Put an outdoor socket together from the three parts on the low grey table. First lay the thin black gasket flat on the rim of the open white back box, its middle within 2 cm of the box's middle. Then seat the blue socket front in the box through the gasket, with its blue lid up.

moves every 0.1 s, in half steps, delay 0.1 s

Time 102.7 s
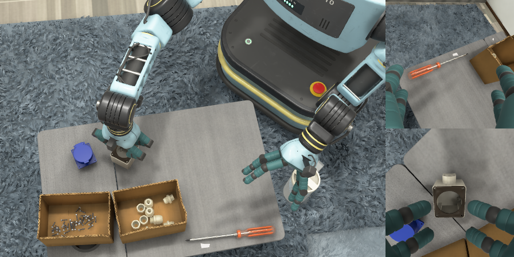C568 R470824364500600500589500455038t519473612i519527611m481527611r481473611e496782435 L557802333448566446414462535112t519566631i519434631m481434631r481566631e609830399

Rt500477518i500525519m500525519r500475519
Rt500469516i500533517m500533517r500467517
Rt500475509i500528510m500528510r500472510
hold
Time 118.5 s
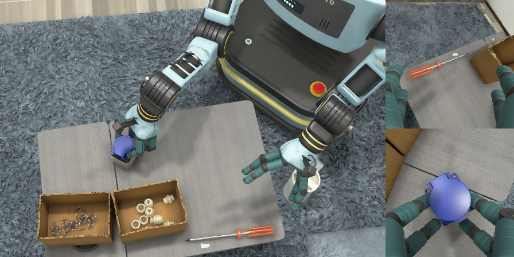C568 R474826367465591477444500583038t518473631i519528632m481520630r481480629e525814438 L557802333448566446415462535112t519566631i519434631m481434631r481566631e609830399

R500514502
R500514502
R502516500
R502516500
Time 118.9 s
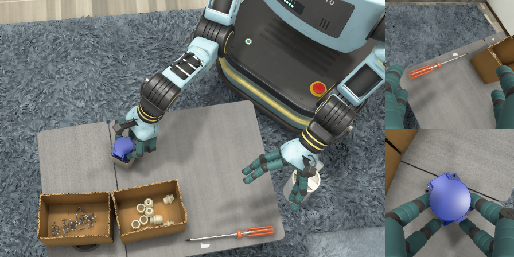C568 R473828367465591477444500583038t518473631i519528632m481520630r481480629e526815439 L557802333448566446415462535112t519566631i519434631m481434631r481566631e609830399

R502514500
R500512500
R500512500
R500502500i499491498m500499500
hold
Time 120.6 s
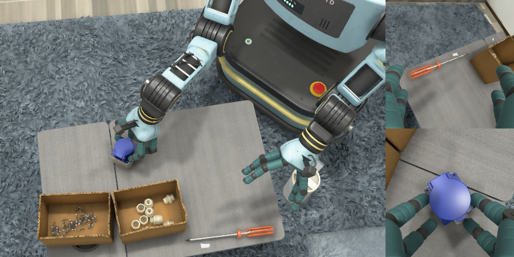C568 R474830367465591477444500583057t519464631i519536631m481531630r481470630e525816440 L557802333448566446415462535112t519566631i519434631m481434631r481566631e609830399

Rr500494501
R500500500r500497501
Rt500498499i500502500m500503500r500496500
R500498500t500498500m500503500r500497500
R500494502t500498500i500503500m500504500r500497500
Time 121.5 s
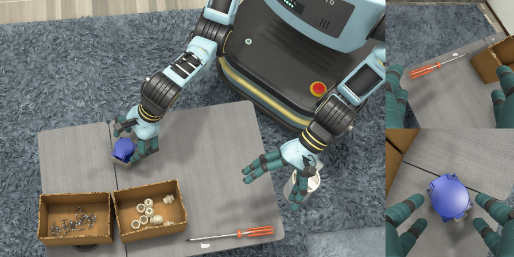C568 R474826367465591477444500583063t519460631i519540631m481540631r481461631e525815439 L557802333448566446415462535112t519566631i519434631m481434631r481566631e609830399

R518430513
R522424515
R527428517
R522442515
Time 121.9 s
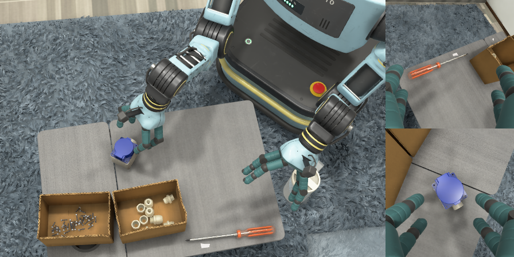C568 R477814369465591476444500583063t519460631i519540631m481540631r481461631e525813437 L557802333448566446415462535112t519566631i519434631m481434631r481566631e609830399

R516466510
hold
hold
hold
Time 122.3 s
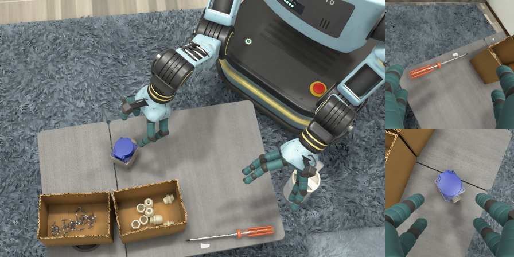C568 R480808371465591477444500583063t519460631i519540631m481540631r481461631e525811435 L557802333448566446415462535112t519566631i519434631m481434631r481566631e609830399

hold
hold
hold
hold
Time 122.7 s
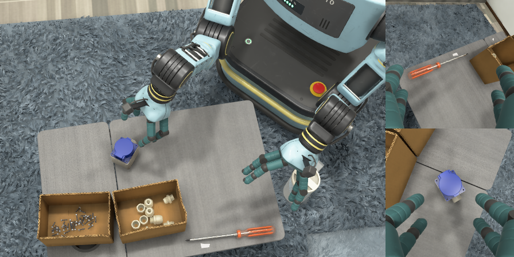C568 R480808371465591477444500583063t519460631i519540631m481540631r481461631e525811434 L557802333448566446415462535112t519566631i519434631m481434631r481566631e609830399

hold
hold
hold
hold
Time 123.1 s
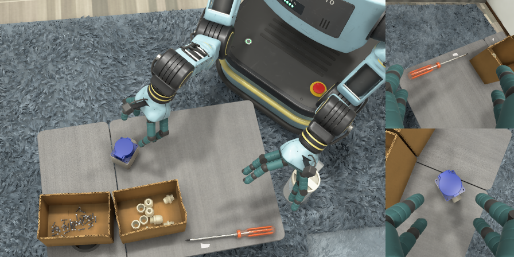C568 R480808371465591477444500583063t519460631i519540631m481540631r481461631e525811434 L557802333448566446415462535112t519566631i519434631m481434631r481566631e609830399

done
